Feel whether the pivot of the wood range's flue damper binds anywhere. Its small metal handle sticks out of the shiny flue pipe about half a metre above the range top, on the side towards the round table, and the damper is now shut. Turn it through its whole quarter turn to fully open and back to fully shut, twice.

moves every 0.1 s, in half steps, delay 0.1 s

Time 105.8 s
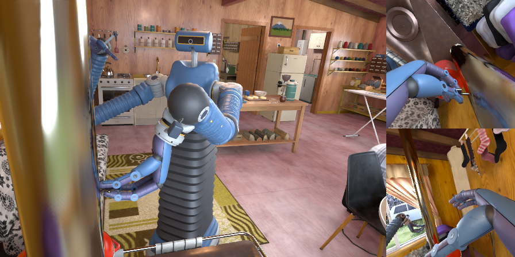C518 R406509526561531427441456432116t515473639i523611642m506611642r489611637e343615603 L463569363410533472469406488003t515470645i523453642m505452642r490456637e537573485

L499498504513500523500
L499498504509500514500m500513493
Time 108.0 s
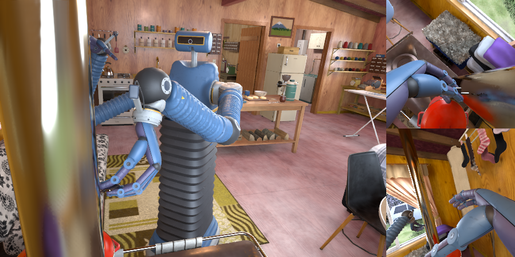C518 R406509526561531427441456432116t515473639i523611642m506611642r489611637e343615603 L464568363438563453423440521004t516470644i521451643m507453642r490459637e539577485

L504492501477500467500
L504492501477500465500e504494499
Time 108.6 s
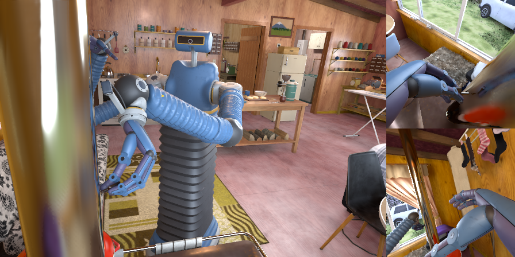C518 R406509526561531427441456432116t515473639i523611642m506611642r489611637e343615603 L465568362459567438409474531004t516471644i521451643m507453641r490458637e542578485

L504490501477500467500
L503492501477500465500
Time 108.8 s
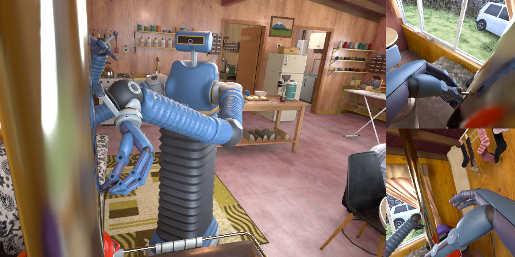C518 R406509526561531427441456432116t515473639i523611642m506611642r489611637e343615603 L465567362469566431406490533003t515471644i523452643m507454642r490458637e543579485

L503492501477500465500
L503492501475500466500
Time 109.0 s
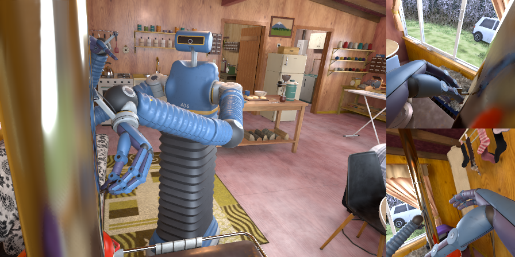C518 R406509526561531427441456432116t515473639i523611642m506611642r489611637e343615603 L465567362475564427406501533003t516471644i523452643m507454642r490458637e543579485

L503492501475500468500e501496497
L503492501475498468500e502492499
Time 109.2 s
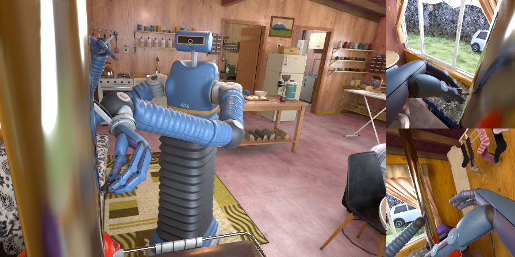C518 R406509526561531427441456432116t515473639i523611642m506611642r489611637e343615603 L466567362482560422407515533003t515471644i523452643m507454642r490458637e544579485

L503492501477498467500e500492500
L503492501480500470500
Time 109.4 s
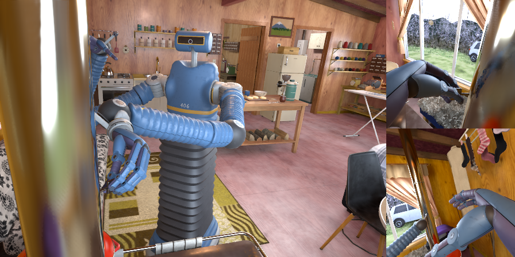C518 R406509526561531427441456432116t515473639i523611642m506611642r489611637e343615603 L466566362491554416410531530003t515471644i523452643m507454642r490458637e545579484

L503494501485500478500t500475497i497514492r500498501
L503492501490500487500
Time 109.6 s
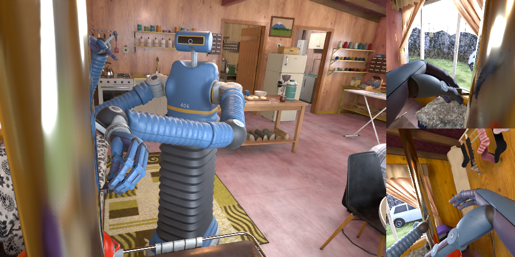C518 R406509526561531427441456432116t515473639i523611642m506611642r489611637e343615603 L466566362495549413413541528004t516472644i523452643m507454641r490458637e546579484

hold
Lt500475498m499506496r500504498
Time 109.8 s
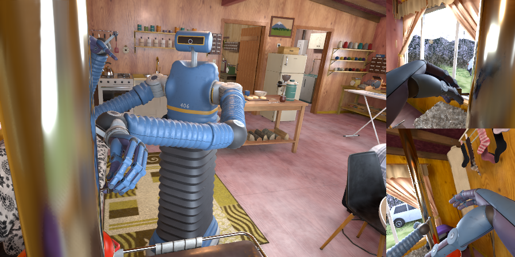C518 R406509526561531427441456432116t515473639i523611642m506611642r489611637e343615603 L466566362497547412415545527004t516472644i524452643m507455641r490456638e546579484

hold
L504492499498500501500
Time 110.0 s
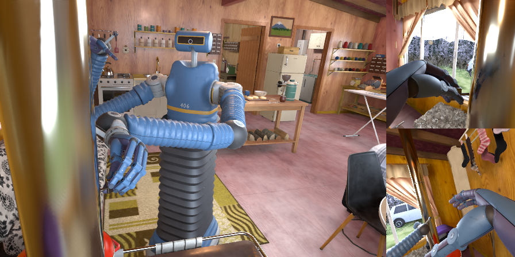C518 R406509526561531427441456432116t515473639i523611642m506611642r489611637e343615603 L466566362497547412415545527004t516472644i524452643m506455641r490458637e546579484

L504492499505498509500r500501499
L506492498512498519500
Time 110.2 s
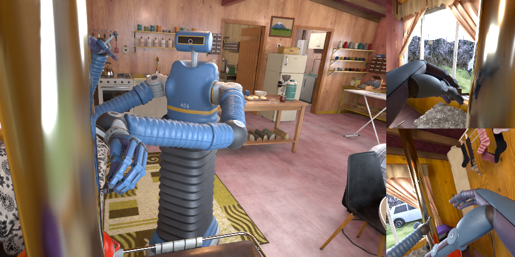C518 R406509526561531427441456432116t515473639i523611642m506611642r489611637e343615603 L466566362496548412414544528004t516472644i524452642m506455641r490459637e546579484

L506492498518500526500
L508494498520500530500
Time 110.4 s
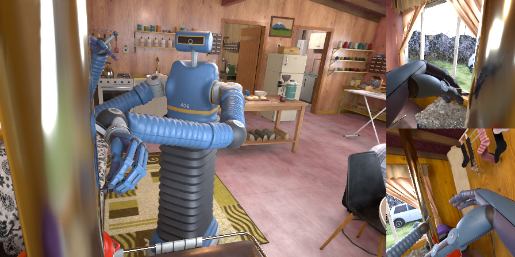C518 R406509526561531427441456432116t515473639i523611642m506611642r489611637e343615603 L466566362492552415411534529003t515472644i524453642m506454641r489458637e545579484

L508496498520500531500e483490499
L508496498522498531500e486486502
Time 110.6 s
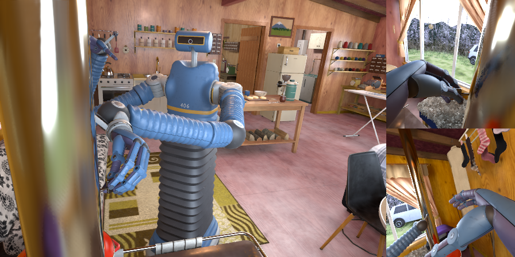C518 R406509526561531427441456432116t515473639i523611642m506611642r489611637e343615603 L466566362488556418408525531003t515471645i524453642m506453642r489458637e544579485

L508498498523500533500m499510494r500502499
L508500498523500533500
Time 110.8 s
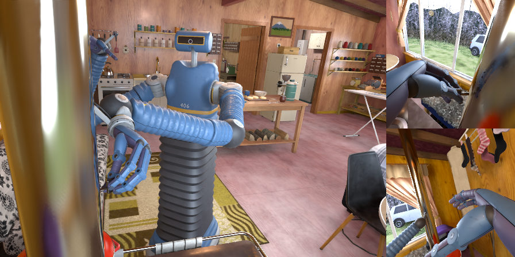C518 R406509527561531427441456432116t515473639i523611642m506611642r489611637e343615603 L465566362480562424406509532003t514470645i524453642m506451642r489458637e543578485

L508500498523500533500
L508500498523502533500
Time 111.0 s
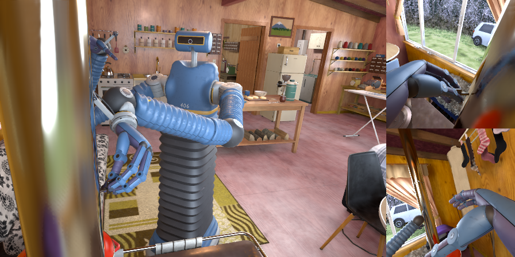C518 R406509526561531427441456432116t515473639i523611642m506611642r489611637e343615603 L465567362473565429405495532003t514470645i524453642m506451642r489458637e542578485

L508502498523502535500t502481497i496513493r500501500
L508502500523500535500t502484498i496511494m500510495r501500500
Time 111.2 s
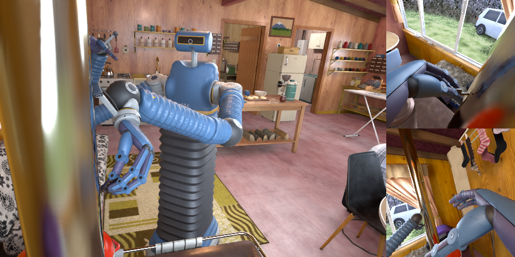C518 R406509526561531427441456432116t515473639i523611642m506611642r489611637e343615603 L465567362464567434407482532003t514470645i524453642m506451642r489458637e541578485

L506502500523500533500t502481498i496513494
L506500500523502533500t502477498i496514493m499511494
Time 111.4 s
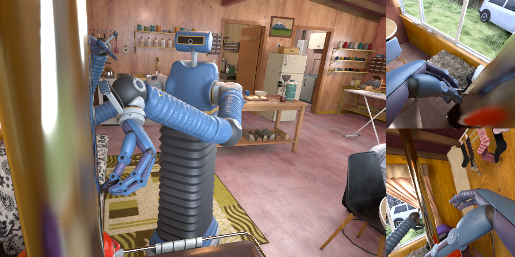C518 R406509526561531427441456432116t515473639i523611642m506611642r489611637e343615603 L465567362458567439409471530004t514471645i523453642m506452642r489458637e541578485

L506500500521502533500t502476497r500501499e493490498
L506502500521500533500i496515492
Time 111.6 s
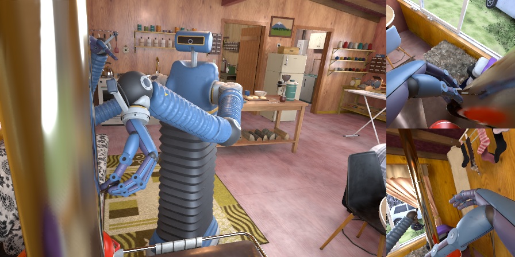C518 R406509526561531427441456432116t515473639i523611642m506611642r489611637e343615603 L465567362451567444413458527003t514470645i523452642m506451642r490458637e540577485

L506502500523500533500t503477497i497515492
L504502501523502535500
